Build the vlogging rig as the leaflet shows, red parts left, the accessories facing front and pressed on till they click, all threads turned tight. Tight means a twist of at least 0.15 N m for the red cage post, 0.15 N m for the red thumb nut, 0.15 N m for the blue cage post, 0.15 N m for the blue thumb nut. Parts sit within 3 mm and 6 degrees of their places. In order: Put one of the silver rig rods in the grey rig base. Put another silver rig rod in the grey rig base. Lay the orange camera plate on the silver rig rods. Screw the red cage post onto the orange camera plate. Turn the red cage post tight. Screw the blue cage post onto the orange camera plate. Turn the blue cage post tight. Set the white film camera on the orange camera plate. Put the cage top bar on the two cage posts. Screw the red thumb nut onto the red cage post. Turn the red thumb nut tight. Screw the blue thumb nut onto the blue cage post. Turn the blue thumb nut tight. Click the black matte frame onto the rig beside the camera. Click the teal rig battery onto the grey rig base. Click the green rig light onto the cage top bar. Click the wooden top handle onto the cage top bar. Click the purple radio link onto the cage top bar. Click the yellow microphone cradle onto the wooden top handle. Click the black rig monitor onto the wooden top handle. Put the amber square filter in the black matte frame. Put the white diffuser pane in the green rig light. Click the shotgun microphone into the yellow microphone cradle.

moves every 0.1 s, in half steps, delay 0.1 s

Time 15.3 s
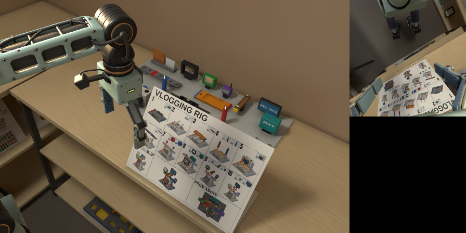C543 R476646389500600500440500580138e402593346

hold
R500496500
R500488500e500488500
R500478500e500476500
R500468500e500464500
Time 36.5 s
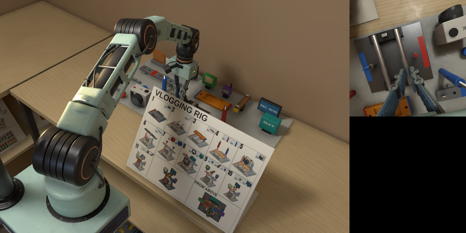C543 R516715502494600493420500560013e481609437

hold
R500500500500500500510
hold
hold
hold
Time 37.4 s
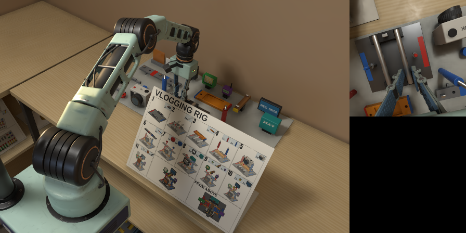C543 R516713502494600493420500560024e481607437

R562472496506500494520
R576486495506500494500
R579494496507498496500
R580502495509498495500
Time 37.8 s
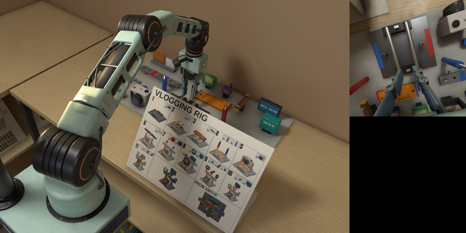C543 R528705501498600497420500560035e486605434

R579504496508500493500
R577506497508500493500
R580508498508500493500
R580512498508498493500
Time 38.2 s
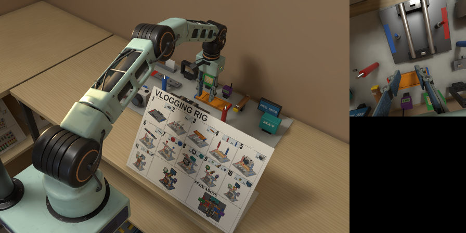C543 R545706500501600502419500559044e494610431

R574516496508498493500
R561524497506500494500
R543528498505500497500
R521520500503500498500
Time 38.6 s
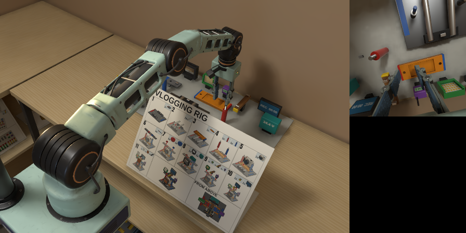C543 R561710499505600507419500559044e503620429

hold
hold
hold
R503510501
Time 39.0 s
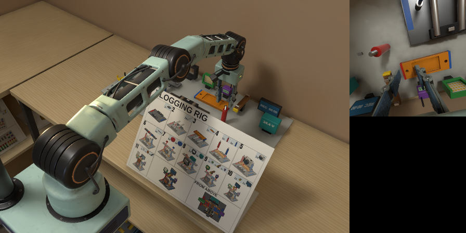C543 R564712499506599509419500559044e504623428

R503520501
R502524499
R500518500
R500510500
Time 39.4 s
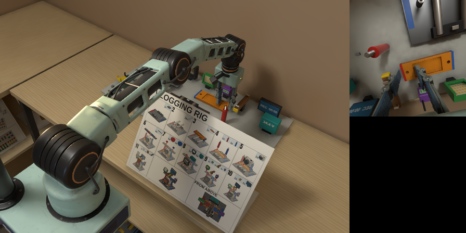C543 R564716499506599508419500559044e505626428

R500506500
hold
hold
R500500500500500500460
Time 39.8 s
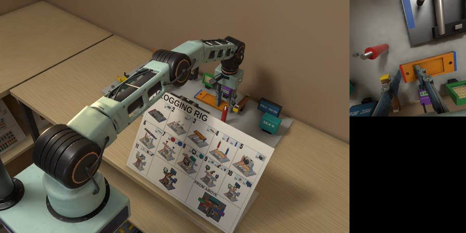C543 R564717499506599509419500559044e505627428

R500500500500500500460
R500500500500500500460
hold
hold
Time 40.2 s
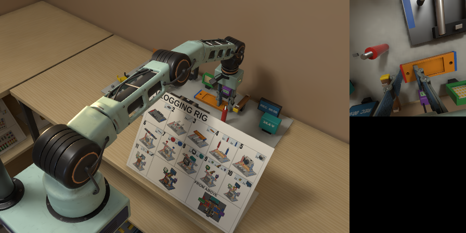C543 R564717499506599509419500559035e505627428

hold
R500500500
R500496500
R500490500
R500476500
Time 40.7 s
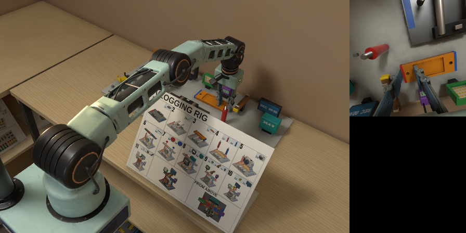C543 R564717499506599508419500559034e505626428

R500468500
R500476500
hold
hold
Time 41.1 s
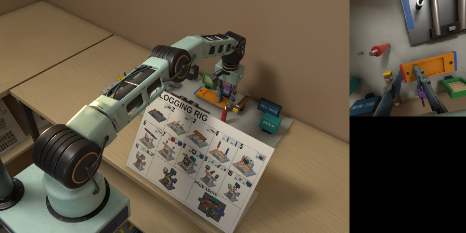C543 R564712499506599508419500559034e504623428

R494468501500488500500
R484438500497472499500
R462434502495444499500
R442454499490418499500e468440505
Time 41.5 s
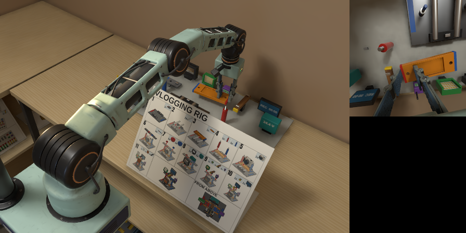C543 R562704499506600508411502545034e503618428

R436472501490406499500e466448506
R436486501491404501500e476460502
R437494500492404502500
R434496502492400502500
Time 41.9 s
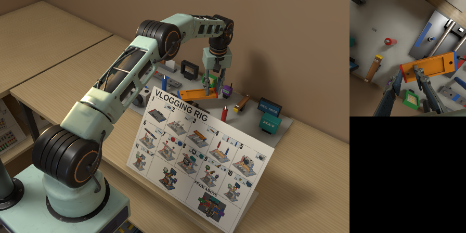C543 R548699499503600504403504476034e497606429

R433496500493400504500
R434496499494404506500
R437496500494402506500
R436496501495402507500
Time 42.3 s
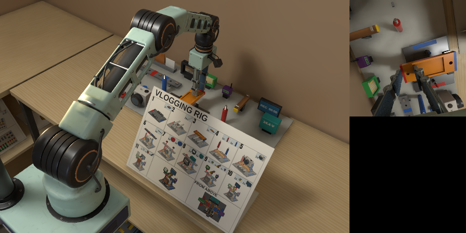C543 R533698500500600500446500416034e493599428

R436496501495404507500
R439496499496406509500
R446496499496418509500
R458496499498434508500
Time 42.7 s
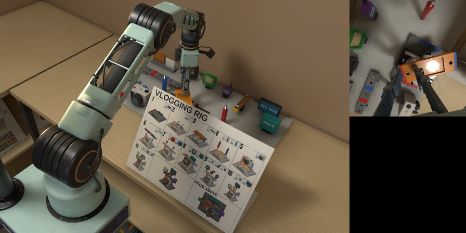C543 R520698500497600495516496401034e492596427

R461498500500442507500
R463498501500446507500
R465500500499448505500
R465502500499450505500
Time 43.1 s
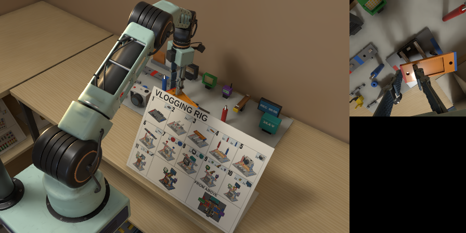C543 R511697500494600493557498418034e491595427

R469508499500456507500
R477514500499464505500
R487512501499480503500
hold
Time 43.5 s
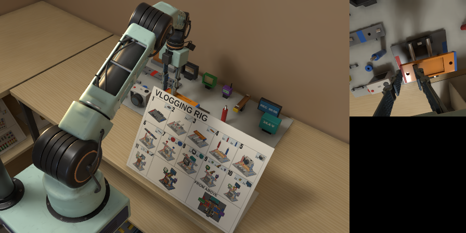C543 R506700500493599491579500439034e491596427

hold
hold
R502508499
R502514496
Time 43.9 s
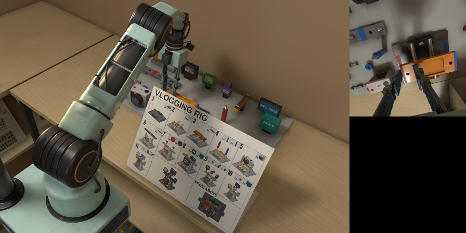C543 R505700500492599491580501440034e491596427

R501516497
R500512500
R500512500
R500510500
